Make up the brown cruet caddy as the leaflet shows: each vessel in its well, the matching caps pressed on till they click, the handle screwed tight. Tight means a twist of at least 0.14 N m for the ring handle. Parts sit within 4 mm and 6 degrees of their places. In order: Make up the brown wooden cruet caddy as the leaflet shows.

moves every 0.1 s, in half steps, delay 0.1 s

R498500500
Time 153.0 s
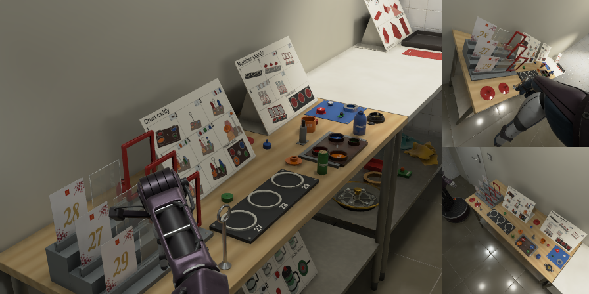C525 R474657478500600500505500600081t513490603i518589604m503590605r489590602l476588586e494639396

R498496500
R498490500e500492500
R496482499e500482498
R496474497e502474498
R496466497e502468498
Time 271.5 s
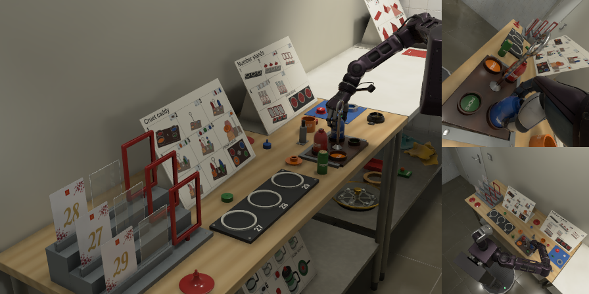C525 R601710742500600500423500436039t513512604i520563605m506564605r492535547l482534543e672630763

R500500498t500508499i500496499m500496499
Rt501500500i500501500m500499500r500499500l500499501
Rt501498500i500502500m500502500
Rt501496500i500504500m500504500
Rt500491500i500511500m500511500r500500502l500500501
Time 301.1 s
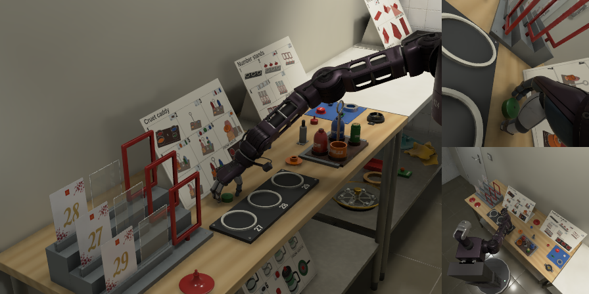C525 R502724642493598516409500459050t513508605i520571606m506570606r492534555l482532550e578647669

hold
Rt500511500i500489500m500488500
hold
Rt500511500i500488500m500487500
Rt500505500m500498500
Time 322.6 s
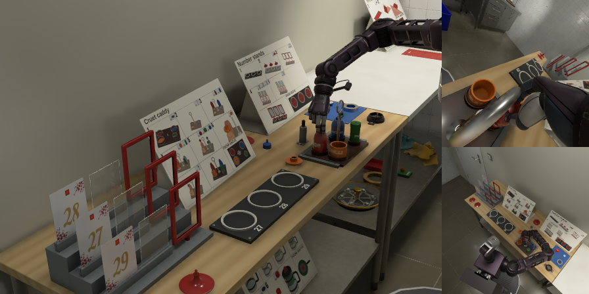C525 R582702715500600500465500406021t512521604i521553605m506556605r492537547l482535543e641635769

R502490498t504531487i497486495m499483493l500501500e502494502
Rt503525491i497489496m499487495
hold
hold
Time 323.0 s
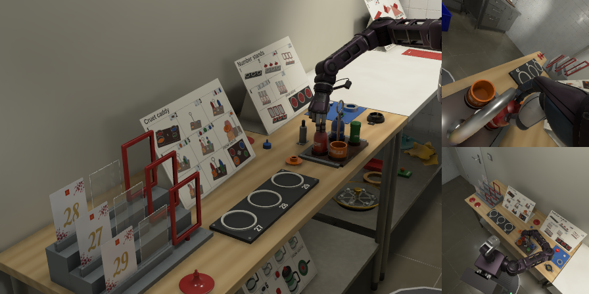C525 R583701716500600500465500406021t512521604i521553605m506556605r492537547l482535542e641634769

hold
hold
R501502496t502517496i499492498m500491497
R501506496t500504499i500498499m500498499
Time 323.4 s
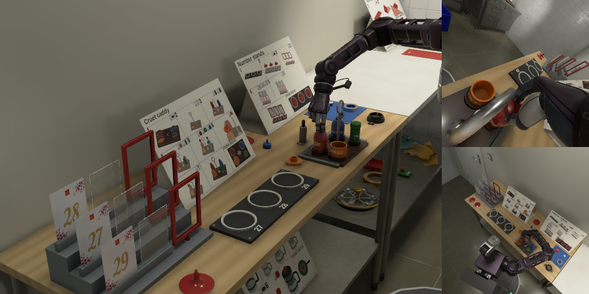C525 R582701716500600500465500406022t512521604i520554605m505556605r492537547l482536542e641634769

Rt500499500i500502500m500501500
R502502498t500497500i500504500m500504500
Rt500494500i500507500m500506500r500500501l500500501
R500498498t500490500i500512500m500511500r500498503l500499503
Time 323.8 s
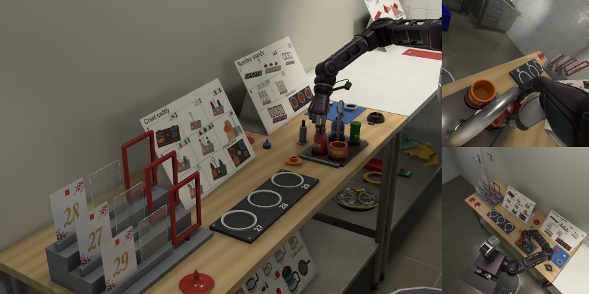C525 R583702715500600500465500406028t512518604i520557605m505559606r492537547l482536542e641634769

R500484498t500494500i500509500m500507500r500497504l501497503
R500466498r500499503l501497504
R502446498t501500500r500500502l500499504
R496438499500502500500r500500502l500500503
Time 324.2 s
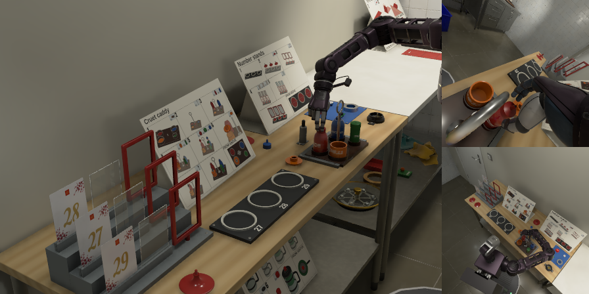C525 R582698716500600500465500406044t512511604i520567605m505567606r492534551l482532547e642633769

R468460510502516502500l500500502
R437498521505532505500r500500502e480488488
R415528530507542507500l501500501e467498478
R409542530509544508500r500500502
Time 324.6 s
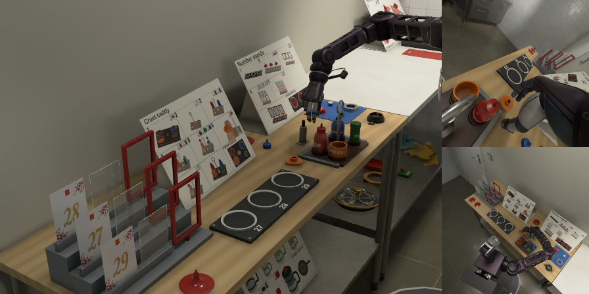C525 R574693719498600502451501413044t513511604i520567605m505567606r492534553l482532549e640629769

R409548530509544508500
R409548532508546510500
R408548534508546510500r500499501
R411548533508544510500
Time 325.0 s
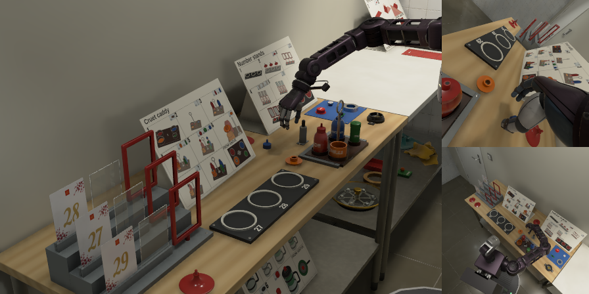C525 R555702726495600508426502432044t513511604i520567605m505567606r492534555l482533550e632632762

R422542527506540509500
R433536522506534509500e456522439
R452526516507524507500e466518449
R470514511505516505500
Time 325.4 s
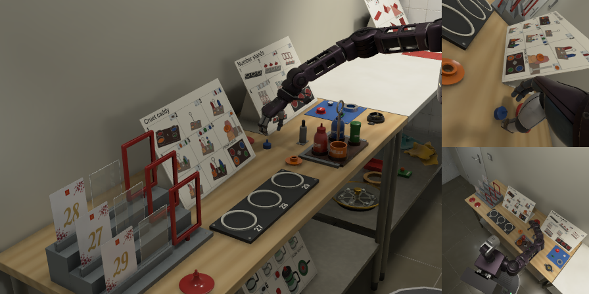C525 R540710732494599514412501453044t513511604i520567605m505567606r492533555l482533550e622638750

R485508505
R494502501502504502500
hold
hold
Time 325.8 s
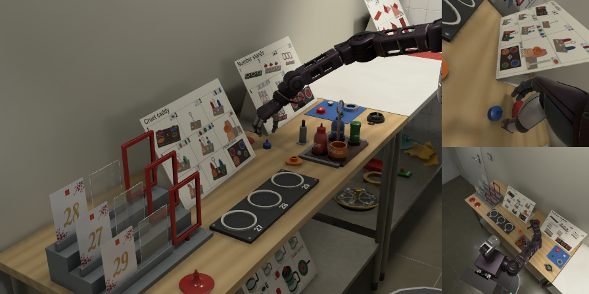C525 R537712733493599515409500459044t513511604i520567605m505567606r492533555l482533550e620640745

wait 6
R502498498
hold
hold
hold
R506510499
R512522500
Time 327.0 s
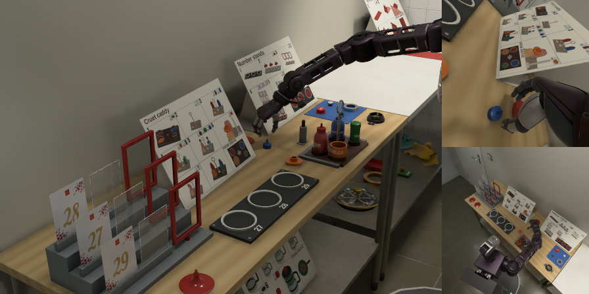C525 R537712733493598516409500459044t513511604i520567605m505567606r492533555l482533550e620640745

R510540500
R506552499
R503548496
R500534498
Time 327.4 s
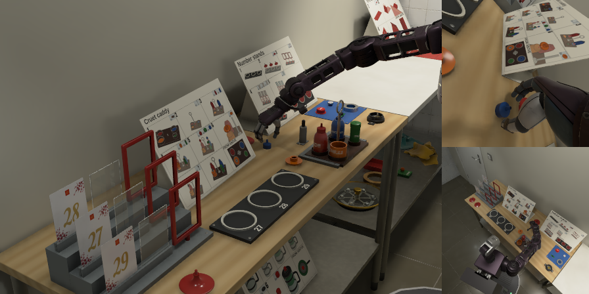C525 R538719734493599516409500459044t513511604i520567605m505567606r492533555l482533550e620645743

R500518498500500500500
R502508498
hold
hold
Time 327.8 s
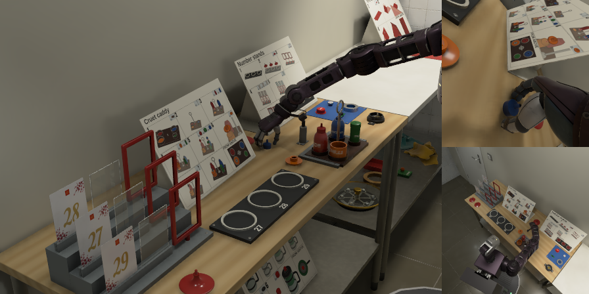C525 R538724734493599515409500459044t513511604i520567605m505567606r492533555l482533550e620650739

hold
Rt500512500i499488500m500488500
hold
Rt500511500i500488500m500487500
Rt500508500i500490500m500494500
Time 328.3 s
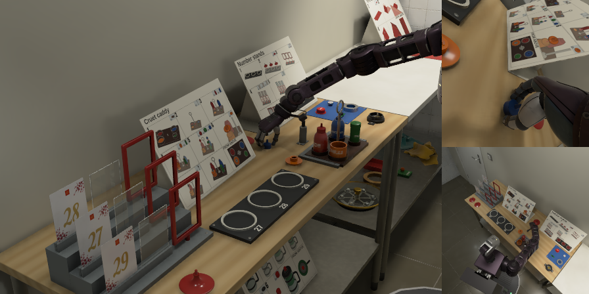C525 R538724734493599515409500459027t513519605i520558605m505559606r492533555l482533550e620650739

Rt500505498i500499499m500497498
Rt501512497i499499499m500496497r500500498l500500498
Rt502516495i499497498m499494496
Ri499495498r500500497
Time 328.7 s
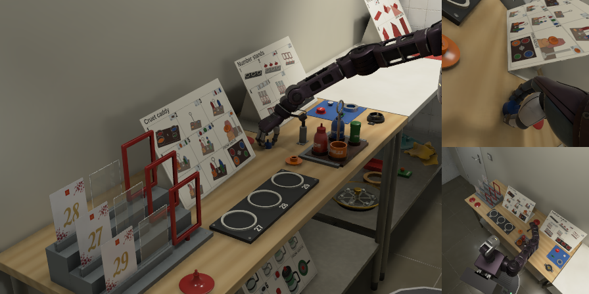C525 R538724734493599515409500458024t513520605i520556605m506557606r492533555l482533549e620650739

R500492498t501515496i499492498m500490497l501500498
R500482498i499491498r500500498
R502464498r500500498l501500498
R502444498
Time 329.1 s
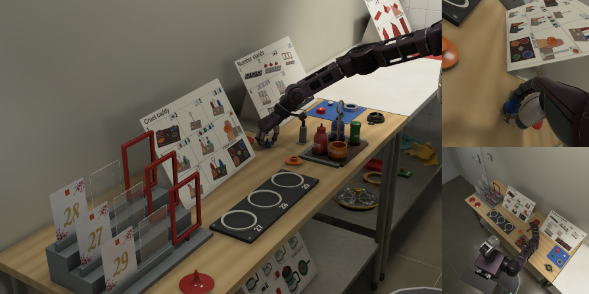C525 R538723734493599515409500459023t513521604i520556605m505557605r492533552l483533547e620649740

R506422499500504500500r500500498l500500498e504428545
R514408499500508500500e507410550
R538416503500510500500e522414559
R572438507500510498500i498493498r500501498l500501499
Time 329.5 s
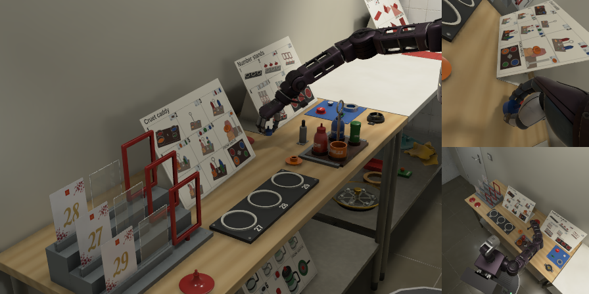C525 R539709734493598516408500461023t513521604i520556605m506557606r492533550l483533545e621636749

R599462512500510498500
R608474511500510500500
R608476511500510500500
R608476511500510498500
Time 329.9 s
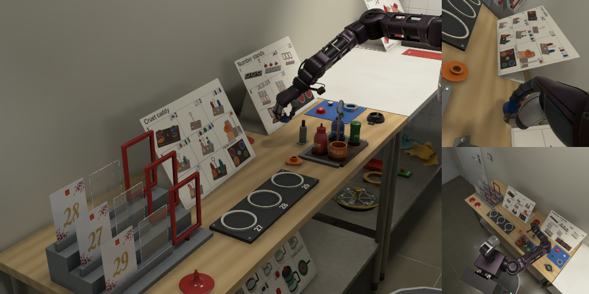C525 R556700736494598517405500468023t513521604i520556605m506557606r492534548l482534544e633625764

R610478512498510498500r499501499l500501499
R608478509498510498500e585488546
R610478512500510498500
R610478512500510498500
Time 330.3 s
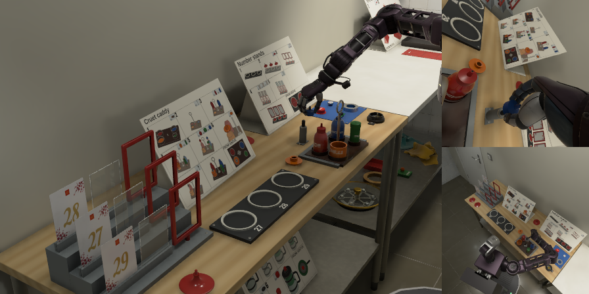C525 R578695739495599516403499474023t513521604i520556605m506557606r491535547l482534543e651623775

R599486512500510498500
R586496509500508498500r500501500
R558508506500506498500
R530518501500504498500
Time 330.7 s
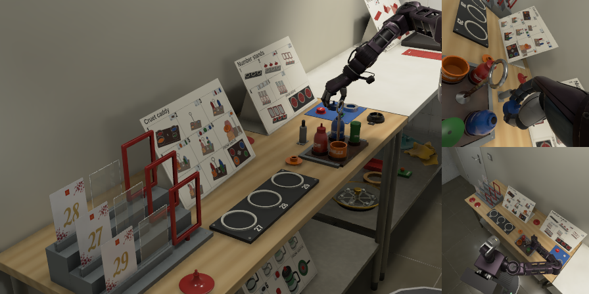C525 R598692742496599517402500481023t513521604i520556605m506557606r491535547l482535543e669624781

R510520500
R500512498500502500500
hold
R500500498
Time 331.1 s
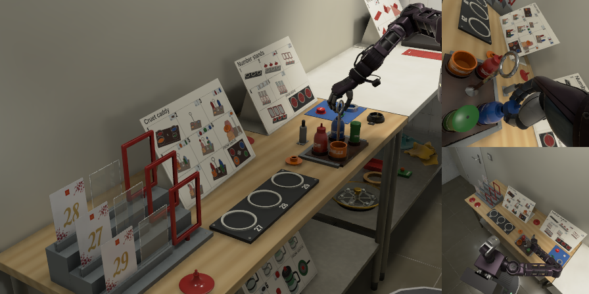C525 R602695742497599517401500483023t513521604i520556605m506557606r491536547l482535543e671625781

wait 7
R498500498
hold
R500500498
hold
hold
R500506498
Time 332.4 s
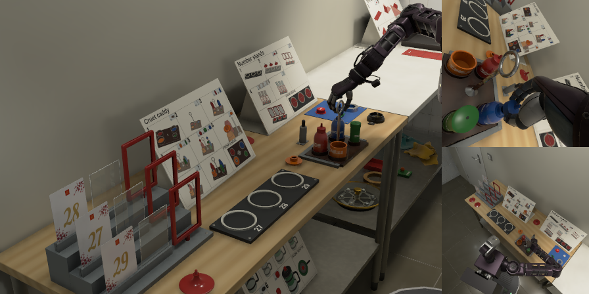C525 R602695742497599517401500484023t513521604i520556605m506557606r491536547l482535543e671625781

R501512496
R499518496
R499522496
R500520498
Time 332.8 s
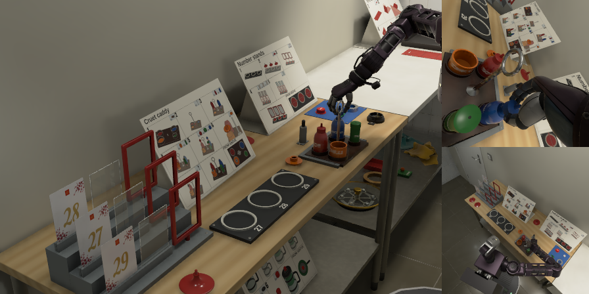C525 R602698742497599517401500484023t513521604i520556605m506557606r491536547l482535543e671626781

R500514498
R500508498
hold
Rt500515496
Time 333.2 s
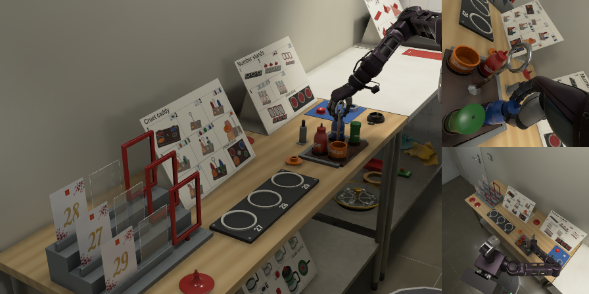C525 R602701742497599517401500483023t513521604i520556605m506557606r491536547l482535543e670628781

hold
Rt500519494i499491497m499489496
R500502498t502529489i498485495m499484493
R500506498t503534486i498483494m499482492
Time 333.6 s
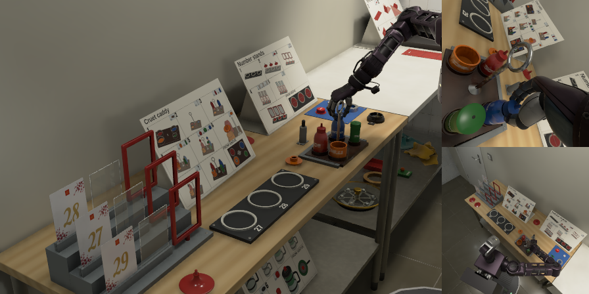C525 R602701742497599517401500484023t513521604i520556605m505557606r491536547l482535543e670628781

R500510498t504534485i498483494m499481492
R500514498
R500514498
R500518498
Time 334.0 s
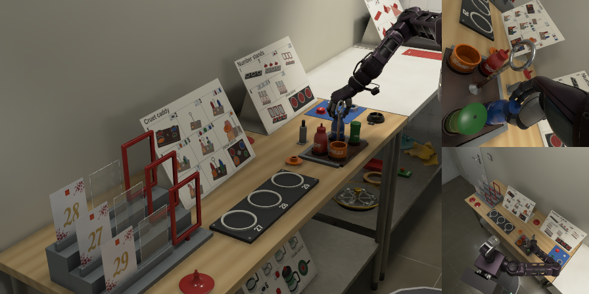C525 R602702742497599517401499483021t511522604i520555605m503556605r491536547l482535543e669629781

R500520498500500498500
R500520500
hold
hold
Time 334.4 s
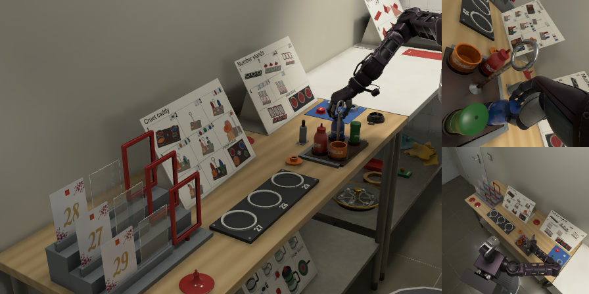C525 R601703742496598517401499483020t510522604i520554605m503556605r491536547l482535543e669629781

R502508500e496494499
R502500500
R500494500
R502490498
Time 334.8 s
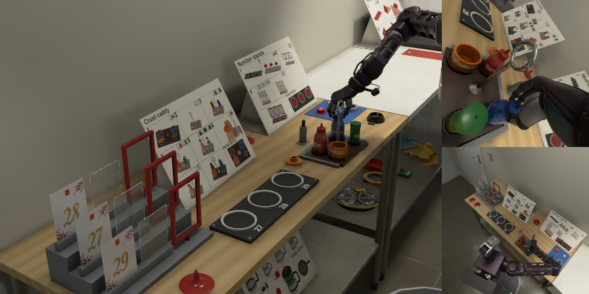C525 R602702742497599517401499483021t511522604i520554605m503556605r491536547l482535543e668628781

R500490498
hold
hold
hold
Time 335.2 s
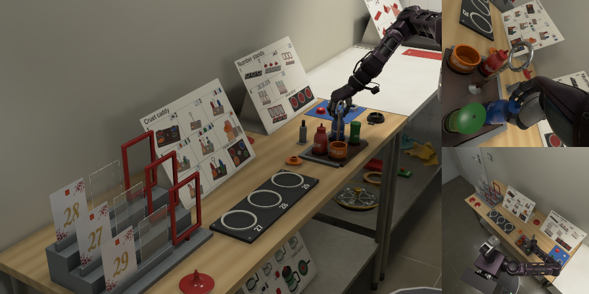C525 R602701742497599517401500483021t512522604i521555605m503556606r491536547l482535543e669627781

hold
R500504498t502518494i498491497m501490496
R500508498t500499500i500499500m500499500
Rt500498500i500502500m500502500
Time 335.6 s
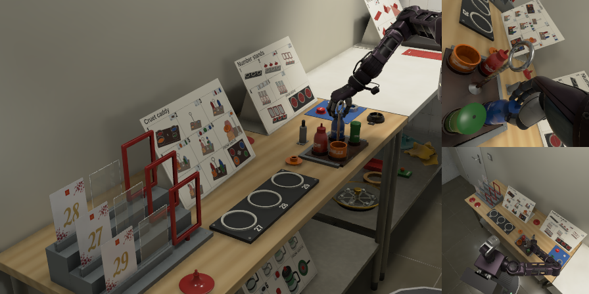C525 R602702742497599517401500483022t512521604i520555605m503556606r491536547l482535543e669627781

Rt500497500i500504500m499504500
R502502498t500492500i500510500m500510500r500500501l500500501
R502498498i500510500m501509499r500499504l501498502
R500482498t501496500i500505500m502505499r500499503l500499504
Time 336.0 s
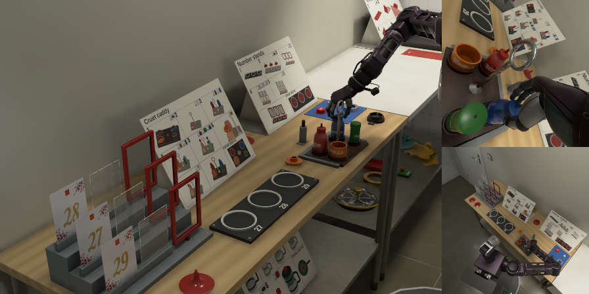C525 R602702742497599517401500483035t512515604i520562605m503563606r491535548l482535543e669628781

R499462496t501500500m502500500r500499505l500499503
R499440496m501499500
R491432494r500499504l500500501
R454458484500504500500r500500502l500500501
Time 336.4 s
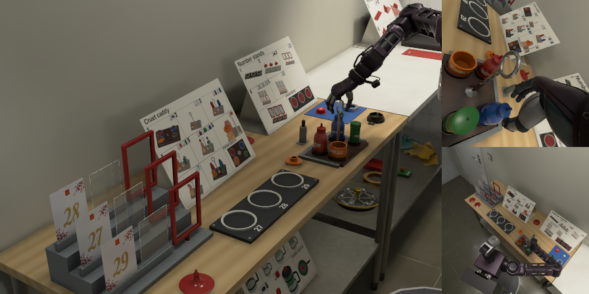C525 R601694742497599517401500484040t513513604i520565605m505565605r492534553l482533547e671625781

R414498470500510500500l500500501
R393526461500512498500r500500501l500500501e379508462
R390532456500512500500l501500501e383514452
R400530445502512502500l501500501e390518444
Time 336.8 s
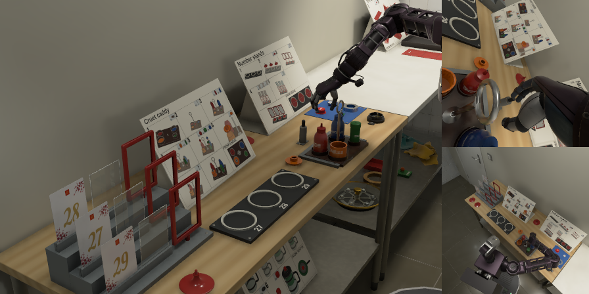C525 R584693736499599517401501490039t513513604i520565605m505565605r492534555l482533548e655624777

R410530433502512502500l500500501e396522435
R423526417500512502500l500500501
R434524403500512502500l500500501
R446526395500512500500
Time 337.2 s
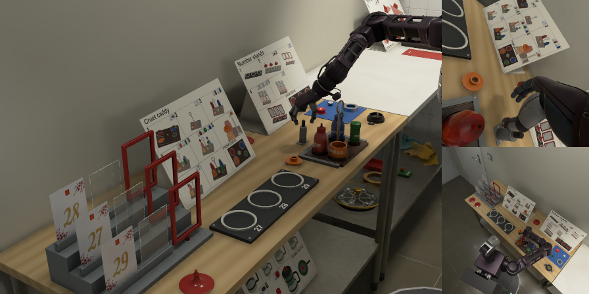C525 R567699722500599517400501498039t513513604i520565605m505565605r492534556l482533549e634628764

R454530396502512500500e431534410
R468546417502512502500e449538420
R480558444502510502500
R491554472500508502500
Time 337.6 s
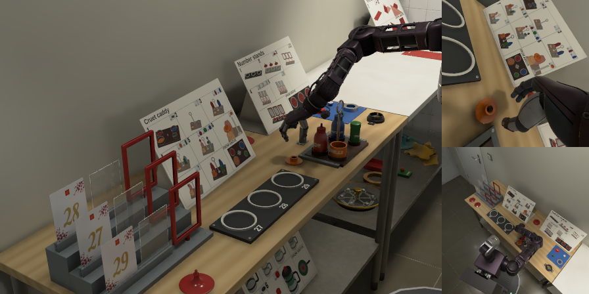C525 R558707704502598517400501507039t513513604i520565605m505565605r492534556l482533550e619635746

R498538489
R502520498
R502508498
hold
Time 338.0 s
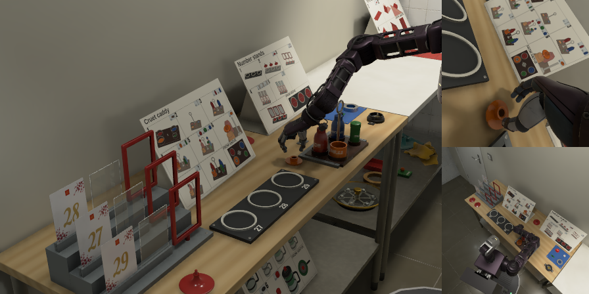C525 R557714702502599517400500509039t513513604i520565605m505565605r492534556l482533550e618642741

hold
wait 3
R504506499
R508514499
R508524499
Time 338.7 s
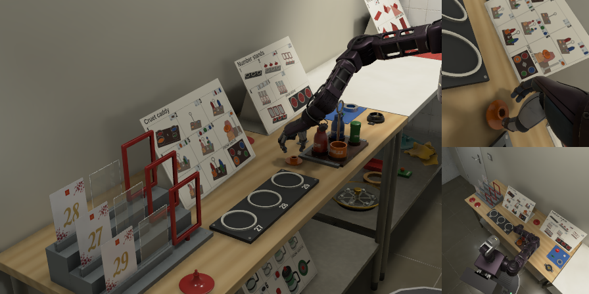C525 R557715702502599517400500509039t513513604i520565605m505565605r492534556l482533550e618642741

R506530499
R504530499
R503520496
R503510496
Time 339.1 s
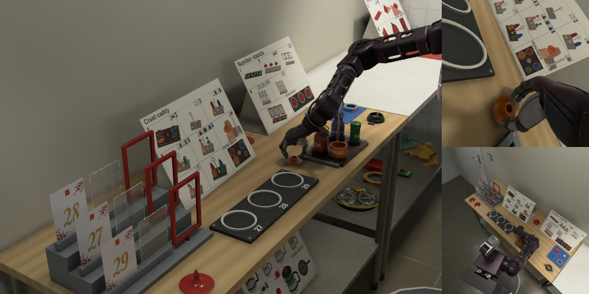C525 R558720702502599517400500509039t513513604i520565605m505565605r492534556l482533550e619646740

R503504496
hold
R500500498
hold
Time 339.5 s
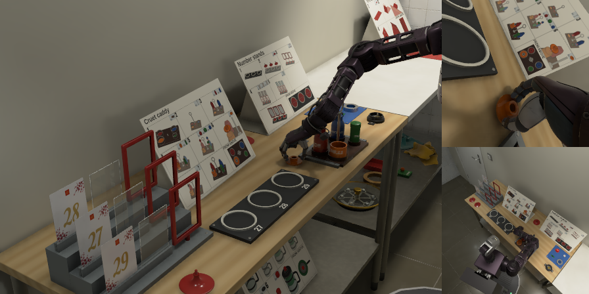C525 R558722702502599517400500509039t513513604i520565605m505565605r492534556l482533550e619647740

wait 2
Rt500505500i499495500m500495500
hold
Rt500505500i500495500m500495500
Rt500504500i500495500m500495500
